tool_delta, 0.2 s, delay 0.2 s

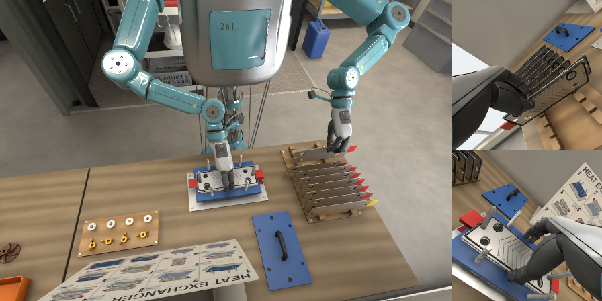R 13 657 407, 4 100 0, 16 -1 -99, 75, tips 15 2 124, 24 92 125, 6 92 125. L 367 608 498, 0 100 -2, -17 2 99, 0, tips 15 -44 124, 24 -57 125, 6 -58 125. Base. Camera 733, 1 79 62, 100 -2 0

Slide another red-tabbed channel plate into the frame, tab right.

R508509424506512521512t500494500i500506500m500506500 L561484435490520468500t502485494i499509497m500506497 B500500500
